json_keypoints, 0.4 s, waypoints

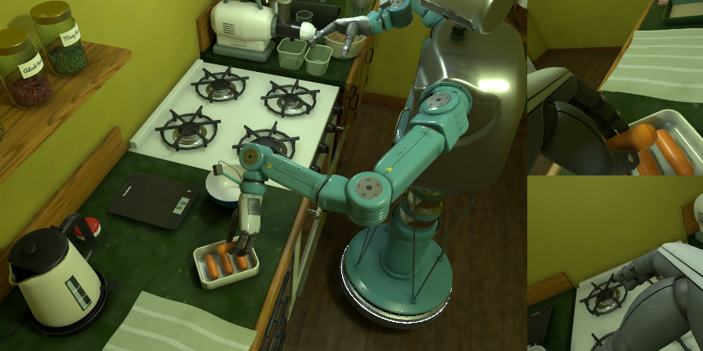R 393 33 321, 38 80 -46, 89 -46 -6, 96, tips 15 -12 123, 21 106 124, 4 106 125. L 475 602 84, 35 31 -88, 63 -78 -2, 19, tips 15 -28 124, 21 -62 126, 4 -63 125. Camera 191 1178 982, 23 -66 -72, -95 -32 -1
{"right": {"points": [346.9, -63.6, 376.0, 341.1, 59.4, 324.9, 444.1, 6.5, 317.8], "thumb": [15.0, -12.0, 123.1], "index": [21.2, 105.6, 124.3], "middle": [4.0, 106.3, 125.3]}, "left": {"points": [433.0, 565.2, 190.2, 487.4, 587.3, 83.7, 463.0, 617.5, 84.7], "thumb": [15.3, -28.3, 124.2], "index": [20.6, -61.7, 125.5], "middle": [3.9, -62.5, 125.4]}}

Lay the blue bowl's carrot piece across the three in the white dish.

{"right": {"points": [346.8, -63.6, 376.0, 341.1, 59.3, 324.9, 444.1, 6.5, 317.8]}, "left": {"points": [433.3, 564.4, 170.9, 482.5, 593.7, 64.8, 467.4, 612.1, 65.6], "thumb": [16.2, -36.9, 122.1], "index": [21.1, -57.4, 123.9], "middle": [4.1, -58.8, 124.2]}}
